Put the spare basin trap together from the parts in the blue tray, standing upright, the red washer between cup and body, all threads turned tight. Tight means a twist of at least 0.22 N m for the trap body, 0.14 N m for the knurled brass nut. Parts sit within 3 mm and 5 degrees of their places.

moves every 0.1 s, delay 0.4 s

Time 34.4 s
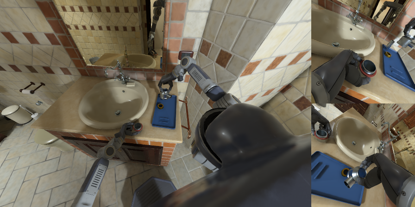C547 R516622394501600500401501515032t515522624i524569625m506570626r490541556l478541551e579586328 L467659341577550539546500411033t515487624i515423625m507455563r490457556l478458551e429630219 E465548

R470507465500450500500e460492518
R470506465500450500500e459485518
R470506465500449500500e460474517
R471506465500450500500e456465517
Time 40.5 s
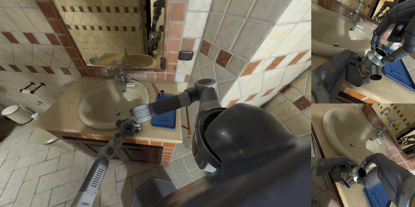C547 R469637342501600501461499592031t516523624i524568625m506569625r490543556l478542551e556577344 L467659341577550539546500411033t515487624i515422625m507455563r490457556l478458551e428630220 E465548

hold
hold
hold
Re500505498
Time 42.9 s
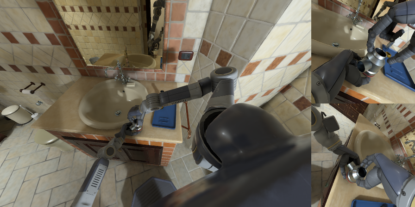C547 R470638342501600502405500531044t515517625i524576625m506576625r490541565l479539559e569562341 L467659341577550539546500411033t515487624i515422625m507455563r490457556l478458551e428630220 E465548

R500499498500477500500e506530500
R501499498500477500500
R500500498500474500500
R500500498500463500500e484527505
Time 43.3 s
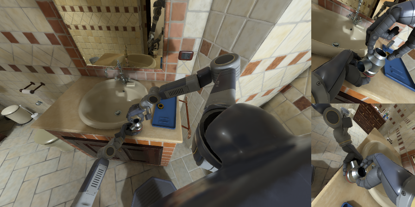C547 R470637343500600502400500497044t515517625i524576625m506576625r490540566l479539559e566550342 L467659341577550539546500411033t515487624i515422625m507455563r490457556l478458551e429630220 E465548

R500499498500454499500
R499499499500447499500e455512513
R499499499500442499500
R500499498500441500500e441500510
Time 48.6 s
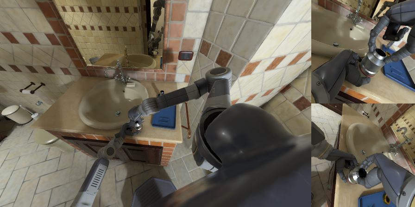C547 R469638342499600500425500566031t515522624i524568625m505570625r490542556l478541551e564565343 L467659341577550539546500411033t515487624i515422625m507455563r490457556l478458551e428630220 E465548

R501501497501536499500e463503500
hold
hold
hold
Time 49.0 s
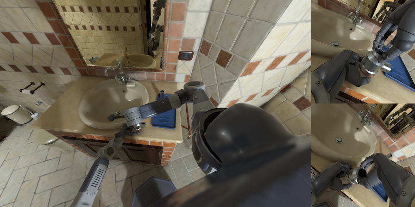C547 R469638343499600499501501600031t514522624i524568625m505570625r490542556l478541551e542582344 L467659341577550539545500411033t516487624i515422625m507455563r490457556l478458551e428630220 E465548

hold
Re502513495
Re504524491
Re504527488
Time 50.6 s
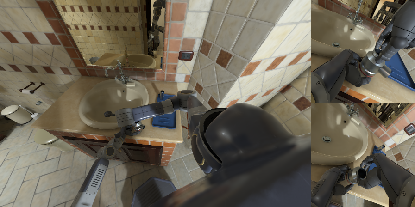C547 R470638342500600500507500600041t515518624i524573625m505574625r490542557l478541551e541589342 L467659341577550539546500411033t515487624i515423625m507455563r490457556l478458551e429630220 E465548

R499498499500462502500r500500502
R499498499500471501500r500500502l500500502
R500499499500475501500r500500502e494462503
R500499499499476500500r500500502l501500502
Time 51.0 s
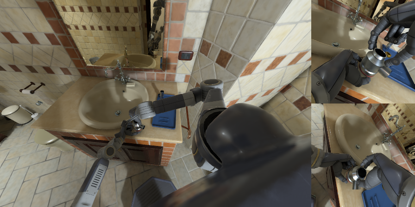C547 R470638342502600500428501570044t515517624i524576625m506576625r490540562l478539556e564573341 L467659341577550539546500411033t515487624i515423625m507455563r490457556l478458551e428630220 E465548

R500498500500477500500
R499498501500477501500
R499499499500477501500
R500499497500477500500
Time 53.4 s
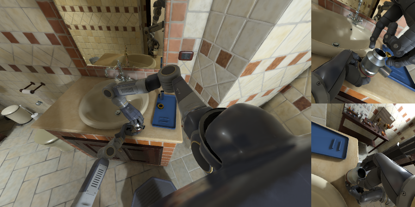C547 R470637342500600500584500446044t515517624i524576625m506576625r490540566l479539559e516563346 L467659341577550539546500411033t515487624i515423625m507455563r490457556l478458551e429630220 E465548

Rt500505500i500495500m500495500
Rt500499500i500495500m500495500
R501500499i500495500m500495500
Rt500501500i500499500m500499500
R500501499t501513498i499497499m500497499r500500499l500500499
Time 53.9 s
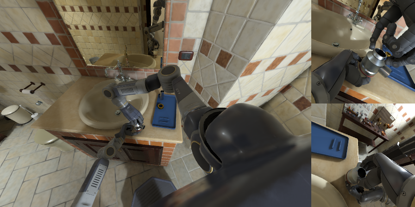C547 R470637342500600500584500446038t515520624i524572625m506573625r490540566l479539559e516563346 L467659341577550539546500411033t515487624i515423625m507455563r490457556l478458551e429630220 E465548

R500501499500504501500t502524495i499492498m500493497r500500497l500500497
R500501499500524501500t503529491i498487496m499488495
R501501499500547500500t503526492m499487495r500500497l501500497
R501501498500557500500t503527492i498486496m499485495r500500497l501501498e538513505
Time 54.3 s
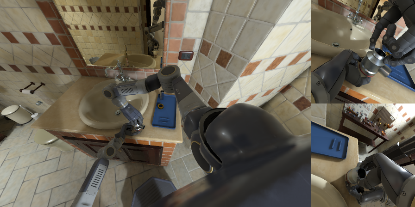C547 R470637342500600500584500446035t514518624i524568626m506569626r490540566l479539559e516563346 L467659341577550539546500411033t516487624i515423625m507455563r490457556l478458551e429630220 E465548

R501501498500559501500l501501498e545508505
R501501498500560501500r500500497l500500498
R500501498500560500500e557509497
R500502498500560500500r500501497l500500498
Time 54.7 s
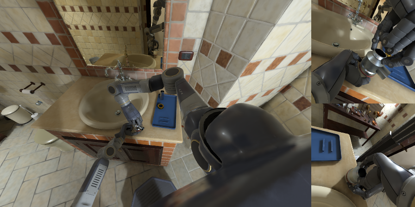C547 R470638342500600500560500420031t514523624i524568625m506570625r490540563l479539556e522567347 L467659341577550539546500411033t515487624i515423625m507455563r490457556l478458551e429630220 E465548

R500502499501559500500e556500489
R500501499501556500500
R500502499501553500500t505528492r499501498l500501499e539484489
R500501499500543501500
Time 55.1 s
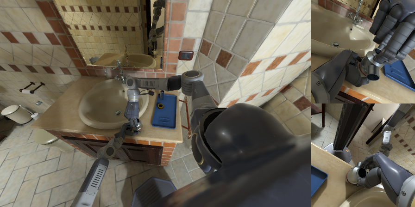C547 R470638342500600500475500403031t514523624i524568625m506570625r490540559l479540554e544570347 L467659341577550539546500411033t515487624i515423625m507455563r490457556l478458551e429630220 E465548

R500501499500529501500e509476498
R500501499501522500500r500502499l500501499e498468502
R500502499501520499500
R500502499501519499500e487466503
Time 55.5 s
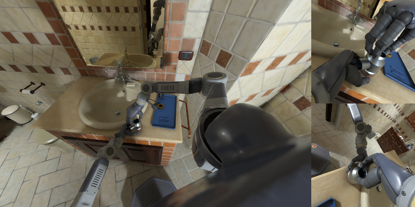C547 R470638342501600500411500454031t514522624i524568625m506570625r490541557l479540552e564567343 L467659341577550539546500411033t515487624i515422625m507455563r490457556l478458551e428630220 E465548

R500502499501519499500
R501502498500519500500e489481502
R501502497500519500500e506514500
R501502498500520499500
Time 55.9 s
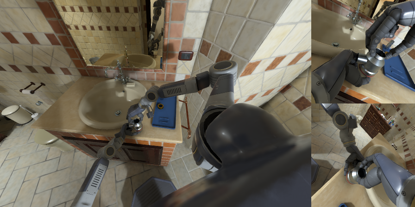C547 R469638342500600500400500491031t515522624i524568625m506569625r490543556l478542551e566555342 L467659341577550539545500411033t515487624i515423625m507455563r490457556l478458551e428630220 E465548

R501502499500521499500
R500501499500521500500
R499501499501522499500
R499502499501533499500e490537502
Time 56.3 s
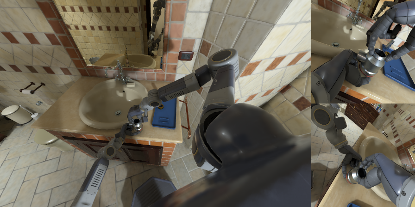C547 R470638342500600500402500519031t515522624i524568625m505569625r490543556l478542551e564549343 L468659341577550539545500411033t515487624i515423625m507455563r490457556l478458551e429630220 E465548

R500502499500547499500
R500501499500555499500e455546505
R500501500500559499500e442536506
R500501500501560499500t503528491e436528503
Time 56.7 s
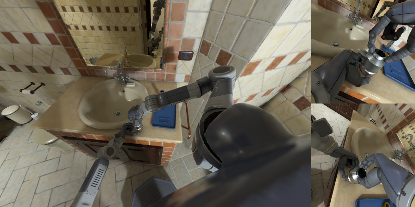C547 R469638342499600500413500549031t515522624i524568625m505569625r490543556l478542551e567563342 L467659341577550539545500411033t515487624i515423625m507455563r490457556l478458551e428630220 E465548

R500501498501559499500e438519500
R501501497500542499500e456509498
R501501498500518499500
R501501498500504499500
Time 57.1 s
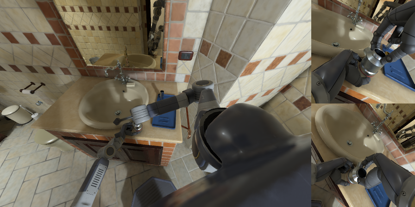C547 R469638342499600499473501596031t515522624i524568625m506569625r490543556l478542551e551580344 L467659341577550539545500411033t515487624i515423625m507455563r490457556l478458551e428630220 E465548

hold
hold
Re501506498
R500501499e503517493
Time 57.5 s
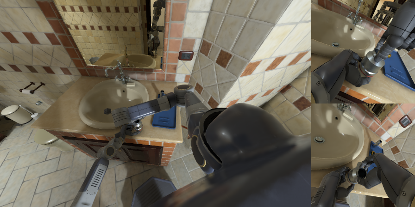C547 R470638342499600500532500595031t514523624i524568625m506570625r490543556l478542551e534585344 L468659341577550539545500411033t515487624i515423625m507455563r490457556l478458551e429630220 E465548

Re503525489
Re503526487
Rt503518496i498491498m500490497e502522488
R500499499t501504499i500498499m500498499
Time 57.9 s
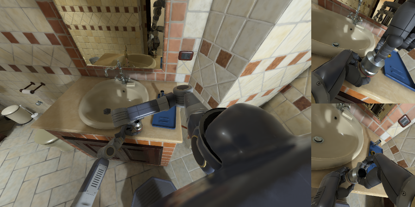C547 R470638342500600500532500595031t514523624i524568625m506570625r490543556l478542551e534586343 L467659341577550539545500411033t515487624i515423625m507455563r490457556l478458551e429630220 E465548

Rt500499500i500501500m500501500
Rt500498500i500502500m500503500
R501499498500492500500t500497500i500503500m500504500
R501499498500470500500t500496500i500506500m500505500r500499501l500500501
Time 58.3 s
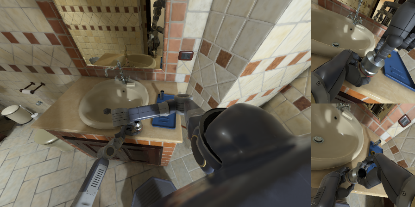C547 R470638342500600500532500595031t514523624i524568625m505570625r490543556l478542551e535596339 L467659341577550539545500411033t515487624i515423625m507455563r490457556l478458551e428630220 E465548

R501499499500450500500t501496500r500498504l500498504e550477508
R502498499500442500500t501498500l500499503
R502499498500441500500t501500500i499501500m501501500r500499506l501498505e561465499
R501499498500443500500l500500503
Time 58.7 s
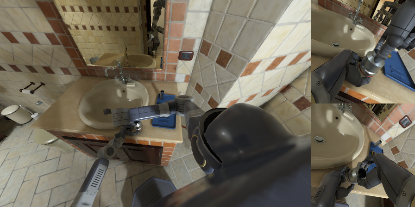C547 R470638342500600500528500596037t514520624i524571625m506573625r490543556l478542551e536596338 L467659341577550539545500411033t515487624i515423625m507455563r490457556l478458551e429630220 E465548

R501499498500447500500r500500504l500500503e539454498
R500499498500456501500r500500502l500500502
R500499499499466501500r500500502
R500499500499471501500l501500501
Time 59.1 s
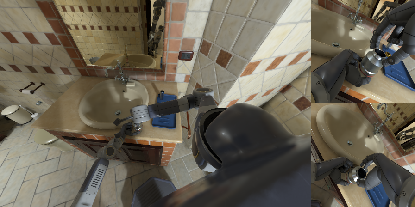C547 R470638342501600500450500587044t515517624i524576625m506576625r490541560l478540555e559584340 L467659341577550539546500411033t515487624i515423625m507455563r490457556l478458551e428630220 E465548

R500498500500472501500r500500502l501500501
R500498500500473500500r500499501
R499499500500473500500l500499501
R499499499500473501500
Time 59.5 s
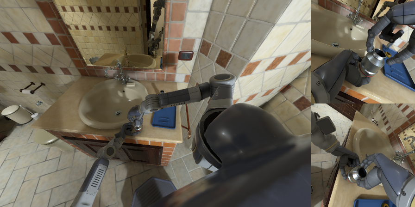C547 R470638342501600500407501537044t515517624i523576625m506577625r490541564l478540558e570567340 L467659341577550539546500411033t515487624i515423625m507455563r490457556l478458551e428630220 E465548

R500499497500473501500
R500499497500468500500
R500500498500458500500e477522507
R500500499500450500500
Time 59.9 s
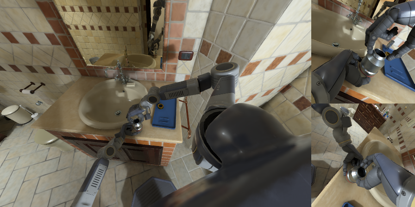C547 R470638343501600500400501497044t515517624i523576625m506577625r490540566l479539559e568559342 L467659341577550539546500411033t515487624i515423625m507455563r490457556l478458551e429630220 E465548

R499499499500445500500e453508513
R500499498501442500500
R500499498501440500500e440495510
R500499498501440499500
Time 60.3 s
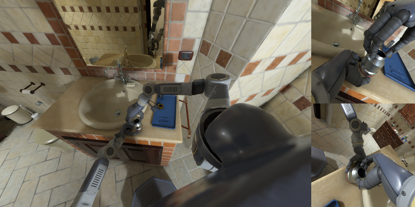C547 R470638342500600500414500449044t515517624i523576625m507577625r490540566l478539560e564570342 L467659341577550539546500411033t515487624i515423625m507455563r490457556l478458551e428630220 E465548

R500499499501440499500e440488501
R501499499501440499500
R501499499501441499500e457488494
R501499500501446500500
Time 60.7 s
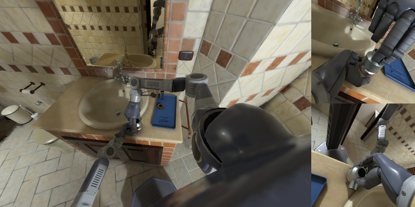C547 R470637342499600500482500402044t515517624i523576625m507577625r490540566l478539560e542571347 L467659341577550539546500411033t515487624i515423625m507455563r490457556l478458551e429630219 E465548

R501499500501468500500
R501499499500489499500
hold
hold
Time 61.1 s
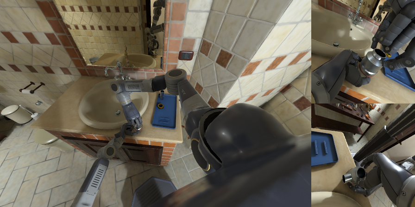C547 R470637342500600500565500424044t515517624i523576625m507577625r490540566l478539560e521567346 L467659341577550539546500411033t515487624i515423625m507455563r490457556l478458551e429630219 E465548

hold
Rt500501500m500499500
R500501499t500505500i500495500m500495500
hold
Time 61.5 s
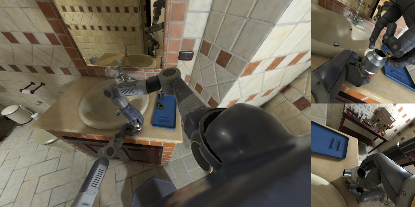C547 R470637342500600499585499447044t515517624i523576625m507577625r490540566l478539560e517566346 L467659341577550539546500411033t515487624i515423625m507455563r490457556l478458551e429630220 E465548

R501501499t500505500i500495500m500495500
Rt500501500i500495500m500495500
R501500498t500499500i500495500m500495500
Rt501509498i500497499m500496498r500500499l501500499
R500501499t502521495i499494498m500493497r500500497l501500497
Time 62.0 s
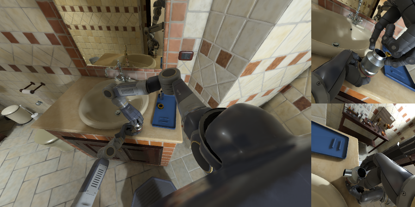C547 R470638342500600500584500446037t515520624i523572625m506573625r490540566l478539560e516566345 L467659341577550539546500411033t515487624i515423625m507455563r490457556l478458551e429630220 E465548

R500501499501504500500t503530492i499490497m499490496e499499500
R501501499501525500500t502527492i498489497m499489496r500500497l501500497e511504502
R501501498500547501500t502527492i498487497m499487496r500500497l501501497e526509505
R501501498500558501500
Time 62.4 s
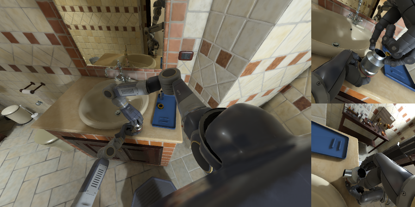C547 R470638342500600500584500446033t515521624i524569625m506569625r490540565l479539559e517566346 L467659341577550539546500411033t515487624i515423625m507455563r490457556l478458551e429630220 E465548

R501502498500560500500t503526492r500500497l500500498e545512504
R501502498500560501500r500500497l500500498
R500502498500560501500e556510497
R500502498500560500500
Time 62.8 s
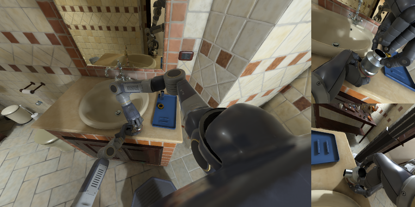C547 R470638342500600500551500414031t514523624i523569625m506570625r490540561l479539555e522567347 L468659341577550539545500411033t515487624i515423625m507455563r490457556l478458551e429630220 E465548

R500502499500560500500r500501498l500501499e556503488
R500502499500557501500
R500502499501553500500e540489488
R500502498500543500500r499501499l500501499e526480493
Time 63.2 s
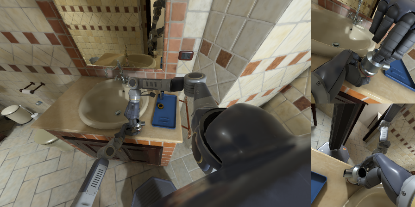C547 R470638342500600500465500406031t514523624i523569625m506570625r491540558l479540553e544571347 L467659341577550539545500411033t515487624i515423625m507455563r490457556l478458551e429630220 E465548

R500502499500531500500e511472499
R500502499500524500500
R500502499501522500500r500502499
R500502499501522500500e489468504
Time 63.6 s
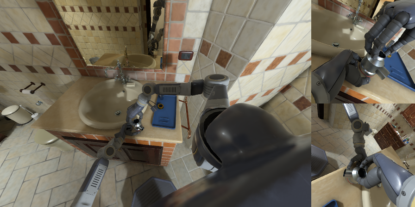C547 R470638342500600500408500461031t514523624i523569625m506570625r491541557l479541552e565570342 L467659341577550539545500411033t515487624i515423625m507455563r490457556l478458551e428630220 E465548

R500502499500521499500e484464505
R501502498500521499500
R501502498500521500500
R500502498500521500500
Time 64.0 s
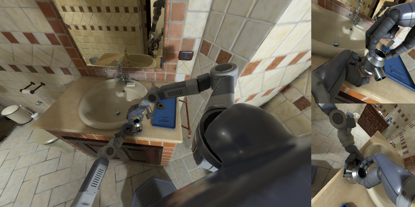C547 R470638342500600500400500497031t514523624i523569625m506570625r490542556l478541551e568559342 L467659341577550539545500411033t515487624i515423625m507455563r490457556l478458551e428630220 E465548

R501502499500521499500e505531499 Le499499501
R500502499500521499500
R500502499500528499500
R500502499500542500500e482546501
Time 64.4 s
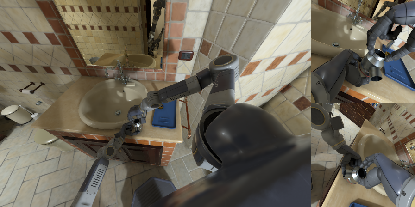C547 R470638342500600500404500527031t514523624i523569625m505570625r490543556l478541551e565551343 L467659341577550539545500411033t515487624i515423625m507455563r490457556l478458551e429630220 E465548

R500502500500553500500
R500501500500559500500e447542505
R500501500500560499500
R499501500500560499500e437534496
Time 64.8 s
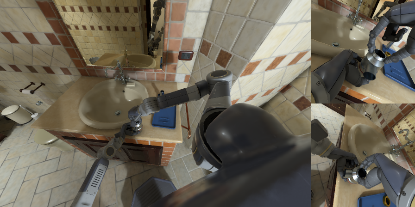C547 R470638342500600500422500562031t514523624i523569625m505570625r490543556l478541551e566565342 L467659341577550539545500411033t515487624i515423625m507455563r490457556l478458551e428630220 E465548

R501501498500551499500e448521495
R501501497501528499500
R501501498500509499500
hold
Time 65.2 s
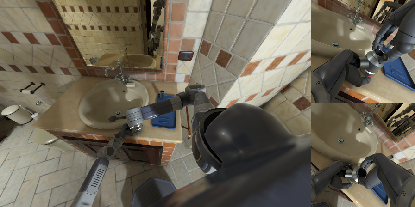C547 R469638342499600499496501600031t514523624i523569625m505570625r490543556l478541551e548584343 L467659341577550539545500411033t515487624i515423625m507455563r490457556l478458551e428630220 E465548

hold
hold
R500501499500500500500t505526492i498487496e501509496
Re502516492
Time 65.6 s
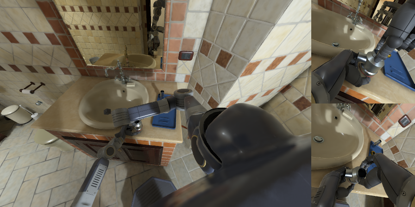C547 R470638342500600500532500595031t514523624i523569625m505570625r490543556l478541551e534590342 L467659341577550539545500411033t515487624i515423625m507455563r490457556l478458551e429630220 E465548

Rt503519495i499491497m500491497e502517491
R500500499t500506499i500497499m500497499e501513493
R500499499t499499500i500501500m500501500e500509495
Rt499498500i500502500m500503500e500505497
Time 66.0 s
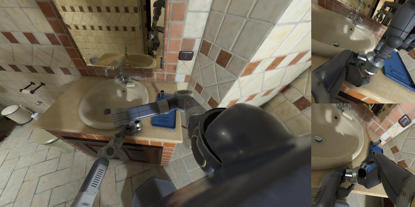C547 R470638342500600500532500595031t514523624i523569625m505570625r490543556l478541551e534591341 L467659341577550539545500411033t515487624i515423625m507455563r490457556l478458551e429630220 E465548

R501499499500495500500t500497500i500503500m500504500
R501499499500477500500t500496500i500504500m500504500
R501499499500457500500i500505500m500503500r500499502l501498503e540479508
R501499498500446500500m501502500r500498506l500498505
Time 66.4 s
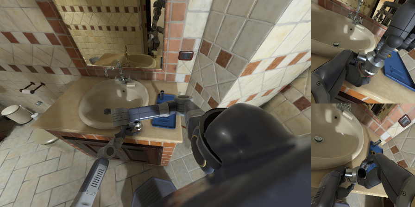C547 R470638342500600500532500595035t514521624i524570625m505571625r490543556l478541551e535596338 L467659341577550539545500411033t515487624i515423625m507455563r490457556l478458551e429630220 E465548

R502499498500442500500t501499500r500499504l500499504e561465502
R501499498500441500500t501500500r500499506l500500502
R501499498499443501500r500499505l500500502e546455496
R500499498499453501500r500499505
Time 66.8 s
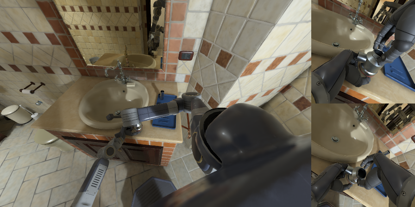C547 R470638342501600500488500599043t514517624i524575625m505576625r490542557l479540552e544593340 L467659341577550539546500411033t515487624i515423625m507455563r490457556l478458551e429630220 E465548

R500498499500464501500r500500502
R500499499500468501500r500500501l501500502
R500499499499470501500
R499498500500472501500
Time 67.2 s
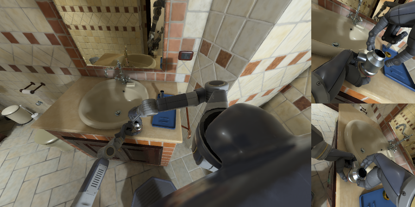C547 R470638342501600500418501557044t515517624i524577625m506576625r490540564l478540556e567576340 L467659341577550539546500411033t515487624i515423625m507455563r490457556l478458551e428630220 E465548

R499498501500474500500l500500501e495496503
R500499499500474500500e497513501
R500499497500473501500
R500499497500466500500
